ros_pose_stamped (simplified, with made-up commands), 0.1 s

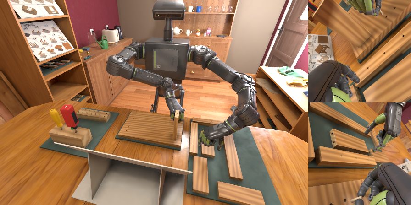R 398 127 831, 19 -3 -98, 68 73 11, 0, tips 17 36 106, 19 54 107, 7 44 67, -10 41 60, -22 41 54. L 542 301 840, 16 0 -99, 0 100 0, 46, tips 15 -5 125, 15 -88 125, 6 -44 74, -10 -40 66, -22 -40 59. Base. Camera 1055 164 1397, -81 -20 -56, -24 97 0
right_pose: {position: {x: 0.3976, y: 0.1273, z: 0.8310}, orientation: {x: 0.370, y: 0.924, z: 0.022, w: 0.096}}
right_gripper: {position: 0.0000}
right_thumb: {thumb_x: 0.0174, thumb_y: 0.0365, thumb_z: 0.1059}
right_index: {index_x: 0.0190, index_y: 0.0537, index_z: 0.1070}
right_middle: {middle_x: 0.0066, middle_y: 0.0444, middle_z: 0.0666}
right_ring: {ring_x: -0.0096, ring_y: 0.0412, ring_z: 0.0596}
right_little: {little_x: -0.0216, little_y: 0.0409, little_z: 0.0538}
left_pose: {position: {x: 0.5423, y: 0.3015, z: 0.8399}, orientation: {x: 0.000, y: 0.997, z: 0.001, w: 0.082}}
left_gripper: {position: 0.0458}
left_thumb: {thumb_x: 0.0152, thumb_y: -0.0050, thumb_z: 0.1248}
left_index: {index_x: 0.0148, index_y: -0.0882, index_z: 0.1251}
left_middle: {middle_x: 0.0061, middle_y: -0.0435, middle_z: 0.0744}
left_ring: {ring_x: -0.0100, ring_y: -0.0398, ring_z: 0.0664}
left_little: {little_x: -0.0216, little_y: -0.0395, little_z: 0.0594}
base: {forward: 0.0000, left: 0.0000, turn_left: 0.000}

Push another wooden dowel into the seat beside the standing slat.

right_pose: {position: {x: 0.3983, y: 0.1270, z: 0.8255}, orientation: {x: 0.368, y: 0.924, z: 0.025, w: 0.095}}
right_thumb: {thumb_x: 0.0177, thumb_y: 0.0390, thumb_z: 0.1048}
right_index: {index_x: 0.0189, index_y: 0.0519, index_z: 0.1061}
right_middle: {middle_x: 0.0065, middle_y: 0.0445, middle_z: 0.0666}
right_ring: {ring_x: -0.0097, ring_y: 0.0411, ring_z: 0.0597}
right_little: {little_x: -0.0211, little_y: 0.0401, little_z: 0.0544}
left_pose: {position: {x: 0.5421, y: 0.3013, z: 0.8396}, orientation: {x: 0.000, y: 0.997, z: 0.002, w: 0.082}}
left_index: {index_x: 0.0147, index_y: -0.0875, index_z: 0.1256}
left_middle: {middle_x: 0.0061, middle_y: -0.0438, middle_z: 0.0737}
left_little: {little_x: -0.0210, little_y: -0.0395, little_z: 0.0589}
base: {forward: -0.0001, left: -0.0001, turn_left: 0.000}
